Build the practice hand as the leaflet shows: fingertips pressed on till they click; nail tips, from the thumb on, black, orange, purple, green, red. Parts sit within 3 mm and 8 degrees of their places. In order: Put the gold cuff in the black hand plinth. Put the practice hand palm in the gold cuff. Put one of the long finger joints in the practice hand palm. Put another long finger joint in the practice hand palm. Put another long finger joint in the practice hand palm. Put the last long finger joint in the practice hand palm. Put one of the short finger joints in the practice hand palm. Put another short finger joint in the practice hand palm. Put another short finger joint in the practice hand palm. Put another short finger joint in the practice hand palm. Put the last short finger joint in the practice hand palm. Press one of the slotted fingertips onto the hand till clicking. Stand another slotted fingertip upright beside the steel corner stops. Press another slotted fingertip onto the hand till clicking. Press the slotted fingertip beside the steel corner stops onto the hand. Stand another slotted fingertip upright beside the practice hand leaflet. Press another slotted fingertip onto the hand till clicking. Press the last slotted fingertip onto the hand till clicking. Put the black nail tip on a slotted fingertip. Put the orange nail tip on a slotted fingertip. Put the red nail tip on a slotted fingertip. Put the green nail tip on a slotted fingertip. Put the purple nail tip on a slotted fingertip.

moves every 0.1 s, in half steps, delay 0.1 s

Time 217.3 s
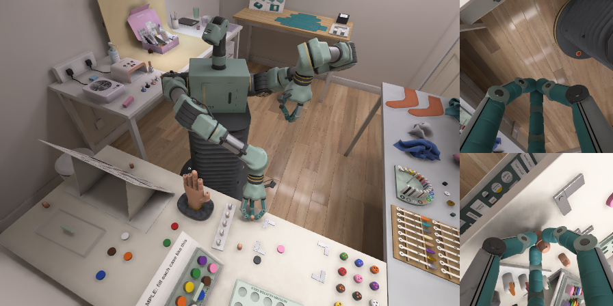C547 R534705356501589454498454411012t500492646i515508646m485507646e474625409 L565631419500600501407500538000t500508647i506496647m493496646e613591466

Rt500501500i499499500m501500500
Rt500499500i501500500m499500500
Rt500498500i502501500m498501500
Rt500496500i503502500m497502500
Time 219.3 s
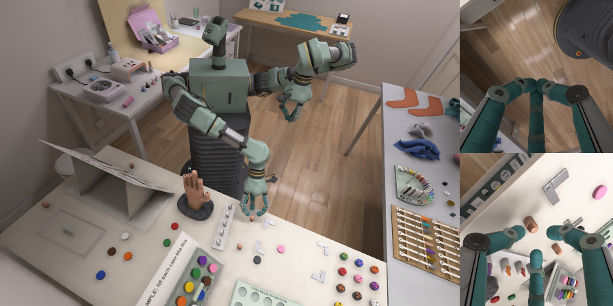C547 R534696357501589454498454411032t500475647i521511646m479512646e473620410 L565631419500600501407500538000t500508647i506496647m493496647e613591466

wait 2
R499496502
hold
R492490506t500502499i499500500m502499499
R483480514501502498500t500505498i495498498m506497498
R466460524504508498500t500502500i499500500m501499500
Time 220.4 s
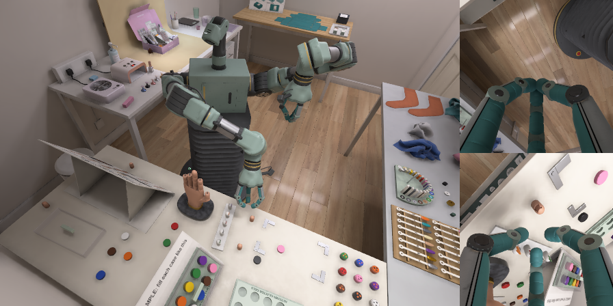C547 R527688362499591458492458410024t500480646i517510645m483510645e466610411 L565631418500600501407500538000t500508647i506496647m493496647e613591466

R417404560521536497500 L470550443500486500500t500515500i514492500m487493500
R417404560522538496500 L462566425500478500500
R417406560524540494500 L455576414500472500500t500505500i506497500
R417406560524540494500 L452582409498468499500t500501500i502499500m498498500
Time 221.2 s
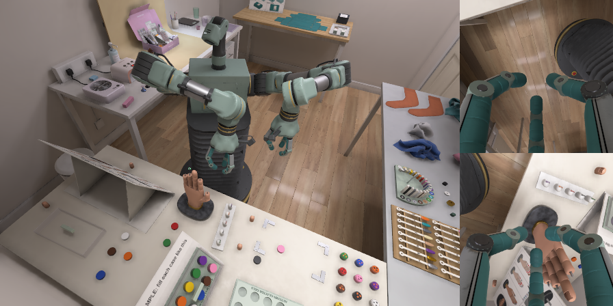C547 R500658381493598483453481414027t500478647i519511646m481511646e441589420 L554652395500600501401500512030t500523646i520489647m481489646e603600444

R415404562518536489500 L452584406497458500500
R417406560516532490500 L453584407500458500500
R419410560513528490500 L453584407500460500500
R430422551512522492500 L453584407498462499500
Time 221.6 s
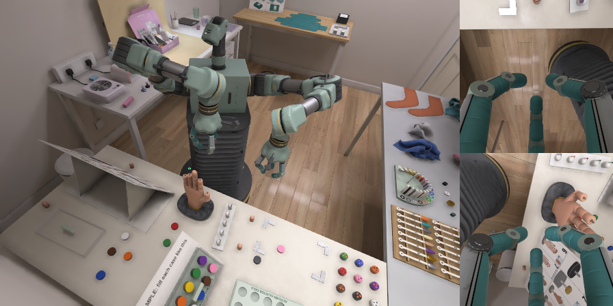C547 R487643391496600494435493424027t500478647i519511646m481511646e427582427 L546666379500600501401500488029t500522646i519489647m480489646e594608431

R446440541508516494500 L453584407497464500500
R465460528 L455586411497468500500
L460586418497472500500
R493490508 L468580436497478500500
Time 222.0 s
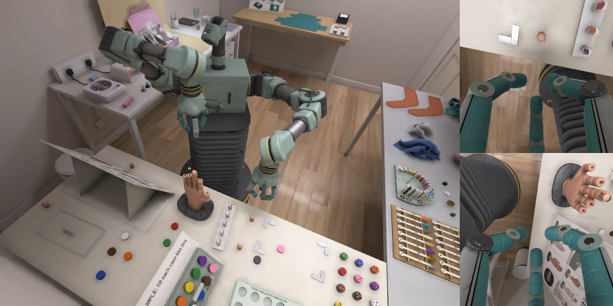C547 R477632398500600500427500431027t500478647i519511646m481511646e417579434 L539680363500600501405500468029t500522646i519489647m480489646e581619420

L478566458497484500500
L489544480
L495522493
L500506500500498500500
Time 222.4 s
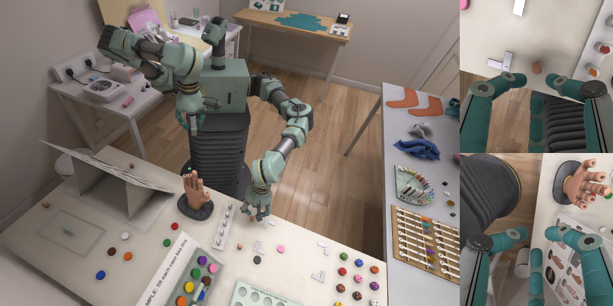C547 R476631398500600500427500432027t500478647i519511646m481511646e416578435 L534693354500600500409500458029t500522646i519489647m480489646e571627414

R500498503
L500498503
hold
hold
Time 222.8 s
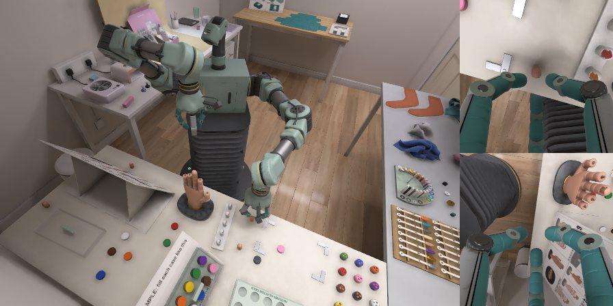C547 R476631398500600500427500432027t500478647i519511646m481511646e416578435 L534694354500600500410500457029t500522646i519489647m480489646e571628414

L500498503
R492498506500502500500 L496492507
R477498512500504500500 L488480514500498500500
R449498519500510500500 L471472530500496500500
R420496529500516500500e433504535 L447472555500492500500
R395496539500524500500 L426482576498488499500
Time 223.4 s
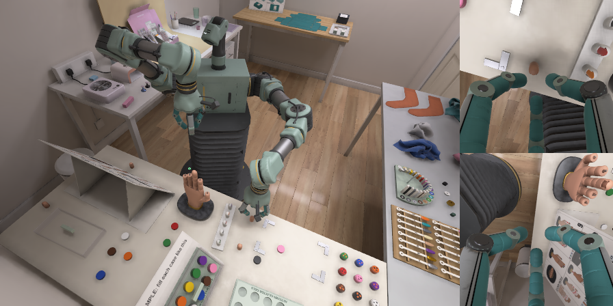C547 R473631399500600500426500433027t500478647i519510646m481511646e413578436 L533692355500600500410500456029t500522646i519489647m480489646e571627414

R380496544500530500500 L412490590498486499500
R373498549500534500500e395528555 L404498596500482500500
R372500548502538501500e393542550 L402502598500482500500
R372500548502538501500e394556546 L401504599502480501500
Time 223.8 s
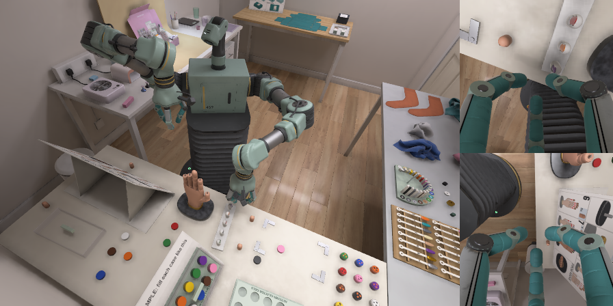C547 R455631405501600500416500445027t500478647i519510646m481511646e397580446 L519690368501600500413500450029t500522646i519489647m480489646e571624415

R370498546502538501500e397564546 L402506598502478501500
R373498546502534501500e407564549 L404506599502478501500
R380496544500530503500e417562550 L404506599499478502500
R397498540500524503500e434556543 L402506601500478500500
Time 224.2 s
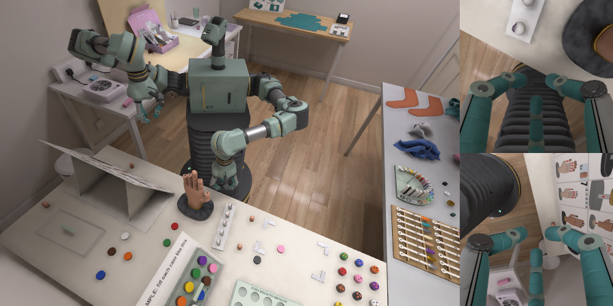C547 R433631413501600500407501464027t500478647i519510646m481511646e379590454 L503691384500600500420500440029t500522646i519489647m480489646e566624414

R422498533502518501500 L404506599500478500500
R450498521 L404506599500478500500
R475496510 L404504599502480501500
R492496506 L406504596502482501500
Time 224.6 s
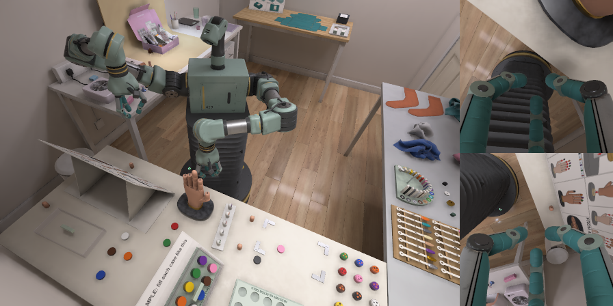C547 R418631418501600501403501475027t500478647i519510646m481511646e369598461 L486692399501600500428500431029t500522646i519489647m480489646e555625412

R500496503499500502500 L410504592500484503500
L422504581499488502500
L439502564500492500500
L461500543
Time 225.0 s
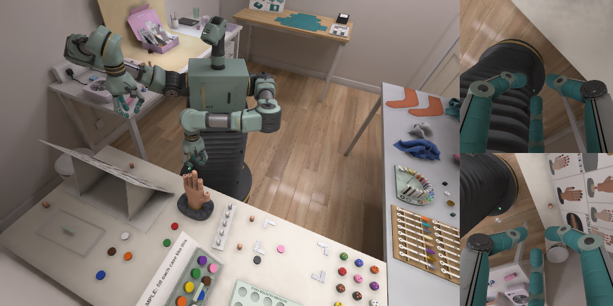C547 R417631418500600501403500476027t500478647i519510646m481511646e369598462 L471693414500600500435500424029t500522646i519489647m480489646e541627412

L480500523
R503498503
hold
hold
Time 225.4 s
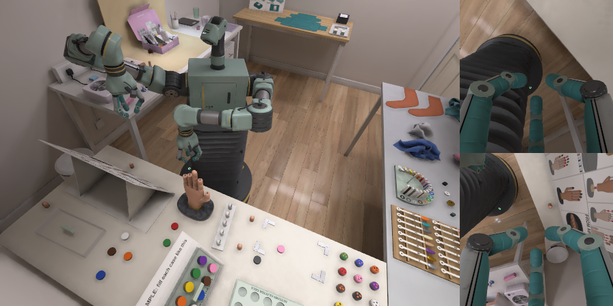C547 R417631418500600501403500476027t500478647i519510646m481511646e369598462 L466694419501600500436500423029t500522646i519489647m480489646e535627413

hold
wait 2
R503496503 L505496504
hold
hold
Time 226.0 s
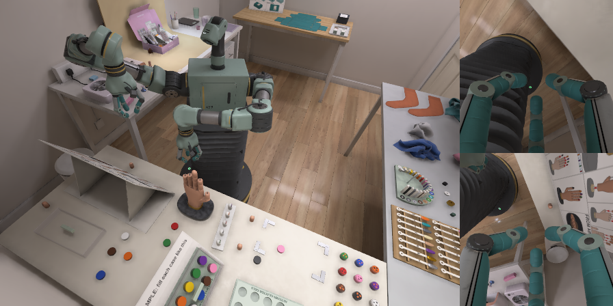C547 R417631418500600501403500476027t500478647i519510646m481511646e369598462 L466694419501600500436500423029t500522646i519489647m481489646e535627413

L503498503
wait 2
L502498501 B501497498
B504488490
B507476480
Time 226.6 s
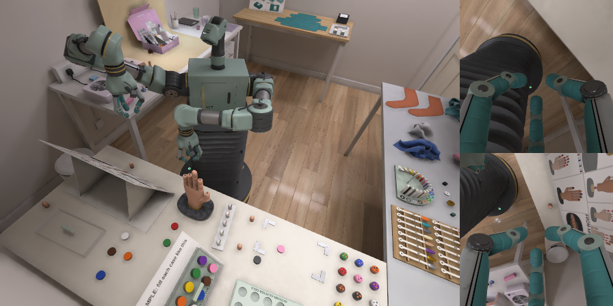C547 R417631418500600500403500476027t500478647i519510646m481511646e368598462 L466694420500600500436500423029t500522646i519489647m481489646e535627412

L493500499500500500500 B510464471
B513454464
B514447459
B515445457
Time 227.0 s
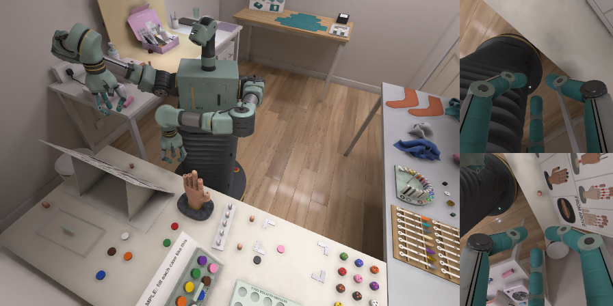C547 R396631420500600501401500484027t500478647i519510646m481511646e351598467 L445694417500600500430500429029t500522646i519489647m481489646e513627404

B514447458
B513452461
B511460468
B509471476
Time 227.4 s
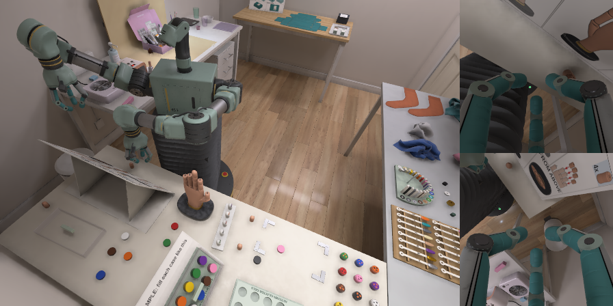C547 R362631425501600500400501496027t500478647i519510646m481511646e325598478 L411694416500600500422500438029t500522646i519489647m481489646e478627395

B505483486
hold
L509496502
hold
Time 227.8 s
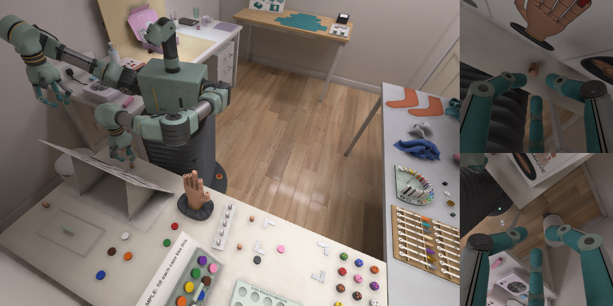C547 R350631428501600501400501501027t500478647i519510646m481511646e316598482 L398694417500600500419500442029t500522646i519489647m481489646e465627392

hold
hold
R496500502
hold
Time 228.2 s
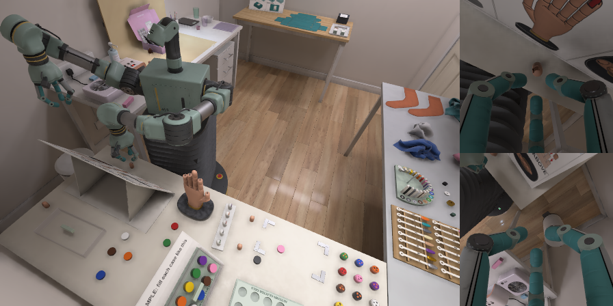C547 R351631428500600500400500501027t500478647i519510646m481511646e316598482 L400694417500600500419500442029t500522646i519489647m481489646e465627393

hold
hold
hold
hold
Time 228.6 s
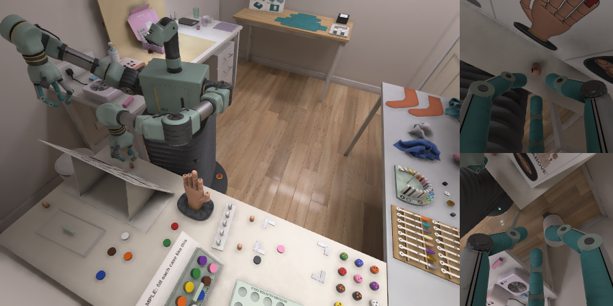C547 R351631428500600500400500501027t500478647i519510646m481511646e316598482 L399694417500600500419500442029t500522646i519489647m481489646e465627393

L501498498
L503498497500498500500
L503498497
hold
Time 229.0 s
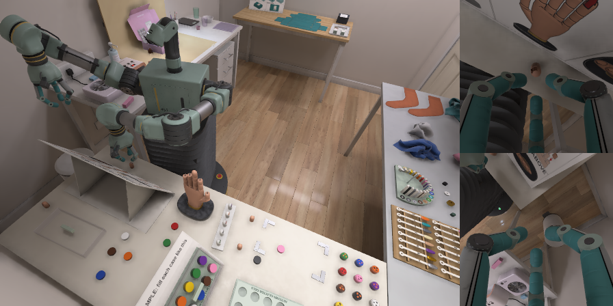C547 R351631428500600500400500501027t500478647i519510646m481511646e316598482 L399694417500600500419500442029t500522646i519489647m481489646e465627393

hold
hold
L502510501500504500500
L504522501500506500500
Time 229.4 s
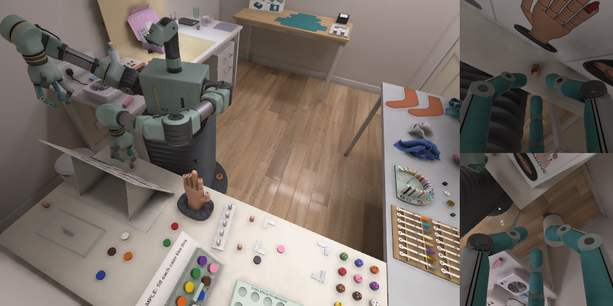C547 R351631428500600500400500501027t500478647i519510646m481511646e316598482 L399694416500600500419500441029t500522646i519489647m481489646e465627393

L504534501500506500500
L504540501
L502542501
L502540501
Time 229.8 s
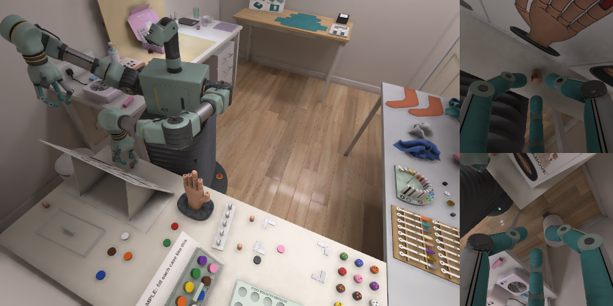C547 R351631428500600500400500501027t500478647i519510646m481511646e316598482 L400700416500600500418500443029t500522646i519489647m481489646e465630392

L502534501
L502528501t500496500i497502500m503502500
Li496503500m504502500
L503508503t500495500m504502500
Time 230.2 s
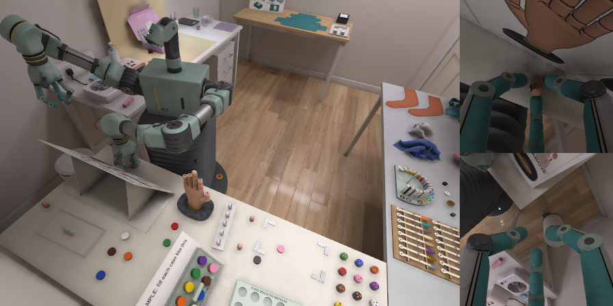C547 R351631428500600500400500501027t500478647i519510646m481511646e316598482 L399706416500600500418500443026t500520646i518489647m482489646e464635392

Lt500495500i496503500m504502500
Lt500496500i496502500m504502500
Lt500495500i496502500m504503500
Lt500498500i498501500m504503500
